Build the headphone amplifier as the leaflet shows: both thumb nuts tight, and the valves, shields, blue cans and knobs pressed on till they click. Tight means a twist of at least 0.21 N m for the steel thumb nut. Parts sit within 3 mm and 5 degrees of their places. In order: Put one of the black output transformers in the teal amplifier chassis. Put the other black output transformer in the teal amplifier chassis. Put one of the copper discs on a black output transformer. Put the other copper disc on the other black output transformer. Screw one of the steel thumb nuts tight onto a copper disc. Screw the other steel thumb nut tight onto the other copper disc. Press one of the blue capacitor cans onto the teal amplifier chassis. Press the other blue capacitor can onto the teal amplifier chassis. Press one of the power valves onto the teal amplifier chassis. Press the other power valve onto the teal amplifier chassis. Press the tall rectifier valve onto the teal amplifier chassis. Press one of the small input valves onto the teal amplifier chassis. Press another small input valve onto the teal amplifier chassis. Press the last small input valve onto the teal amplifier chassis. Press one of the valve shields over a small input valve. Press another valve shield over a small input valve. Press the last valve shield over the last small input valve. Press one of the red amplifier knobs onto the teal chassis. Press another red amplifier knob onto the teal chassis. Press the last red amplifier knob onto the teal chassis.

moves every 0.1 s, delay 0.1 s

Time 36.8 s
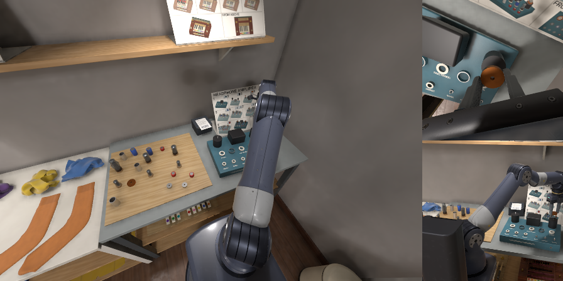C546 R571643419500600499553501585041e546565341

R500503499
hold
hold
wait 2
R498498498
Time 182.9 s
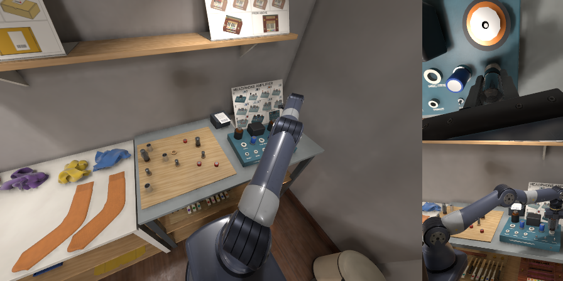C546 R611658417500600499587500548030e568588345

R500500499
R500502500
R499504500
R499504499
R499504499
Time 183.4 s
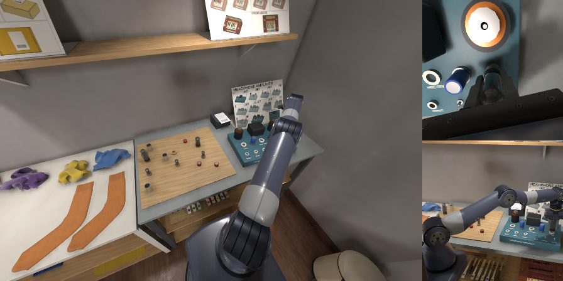C546 R610659417500600499587500549030e568589346

R499505500
R499506499
R499508499
R499510500
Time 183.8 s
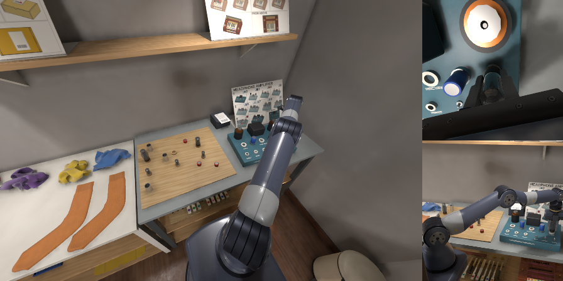C546 R611660418500600500587500548030e568589346

R499512500
R499513500
R499515500
R499515500
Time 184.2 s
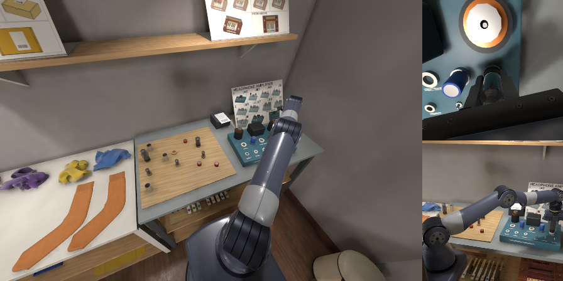C546 R611662418501600500587500548030e568590346

R500500500
hold
hold
hold
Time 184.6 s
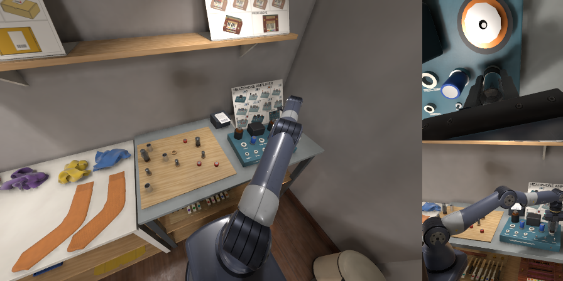C546 R611662417500600499587500548030e568590346

hold
hold
R499500500501500500512
hold
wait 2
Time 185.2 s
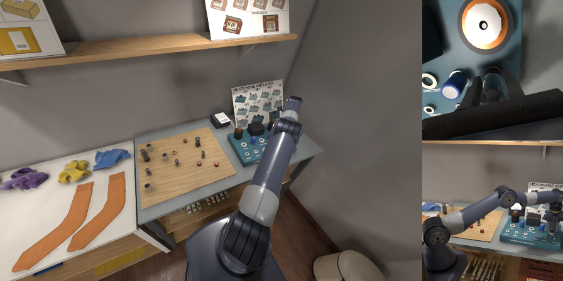C546 R611662418500600500587500548042e568590346

hold
R500492499
R499482499
R499472498
R499464498500500500507
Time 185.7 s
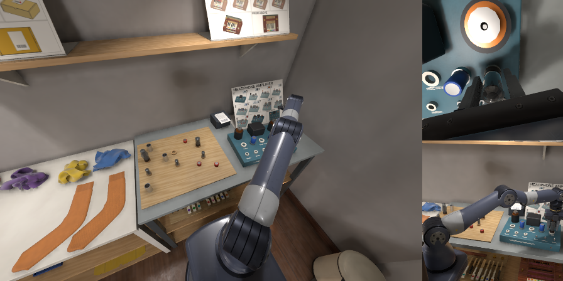C546 R610657418500600500587500548042e568587345

R494462494
R484466488
R471476481
R461490475500499500500
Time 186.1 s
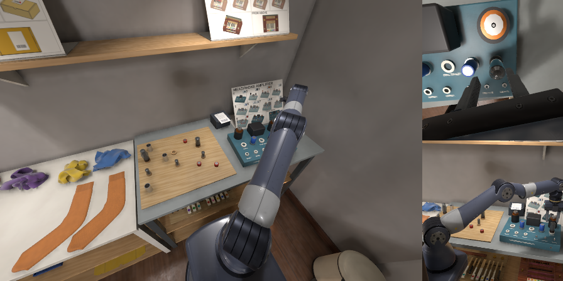C546 R606642414500600500587500548049e563572340

R454499474
R450502476499499500500
R449503479499499500500
R449503483
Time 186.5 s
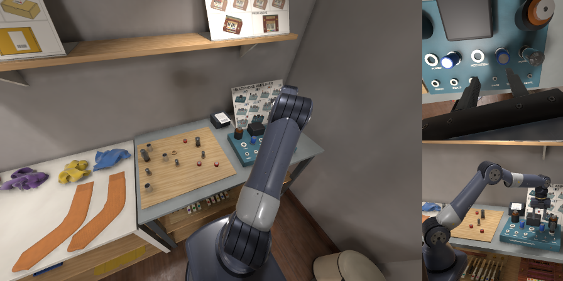C546 R586642404500600500587500550049e551554331

R448503487500499500500
R448504490
R447504493500499501500
R447503496499498501500
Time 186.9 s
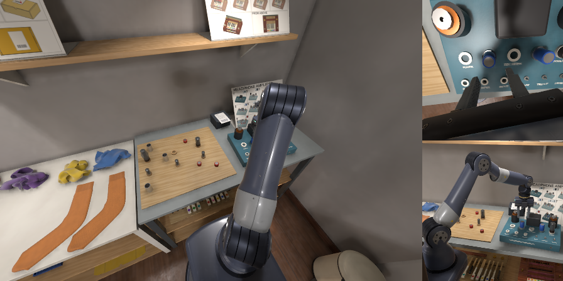C546 R566643399501600500586499551049e542548327

R447503499
R446504502500499501500
R448504504
R447503505500499500500
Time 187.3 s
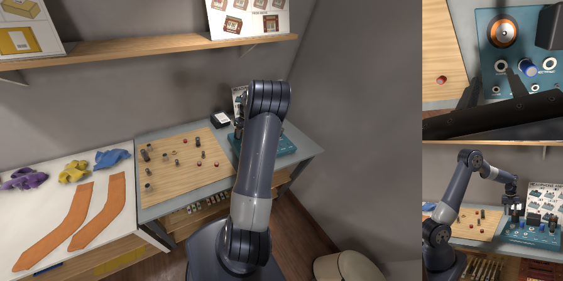C546 R543645399500600499585500552049e532546326

R448503507
R447503508500499501500
R448504507500498501500
R448504507
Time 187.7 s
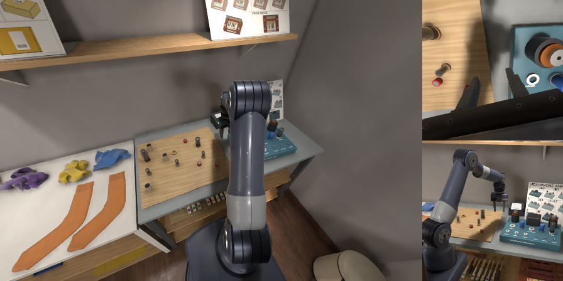C546 R517647403501600499584500554049e519548330

R448503507
R448503507500499501500
R449504507
R453505507
